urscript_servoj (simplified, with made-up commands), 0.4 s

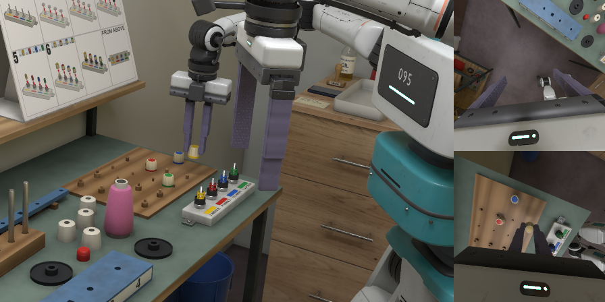R joints 110 76 -118 105 -88 80 -35, 413 -416 81, 1 0 -100, -89 45 -1, 24. L joints 135 39 -120 75 -58 100 -150, 496 290 342, 0 0 -100, 0 -100 0, 128. Torso joints 341. Camera 775 1157 696, -25 -90 -36, -97 23 11
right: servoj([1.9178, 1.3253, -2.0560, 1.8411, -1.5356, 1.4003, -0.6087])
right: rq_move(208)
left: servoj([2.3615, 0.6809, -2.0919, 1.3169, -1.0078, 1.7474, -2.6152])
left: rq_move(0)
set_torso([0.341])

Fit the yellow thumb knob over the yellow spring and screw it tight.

right: servoj([1.9422, 1.2359, -2.0096, 1.8904, -1.4838, 1.4532, -1.1204])
right: rq_move(254)
left: servoj([2.3607, 0.6831, -2.0926, 1.3222, -1.0091, 1.7437, -2.6129])
set_torso([0.343])
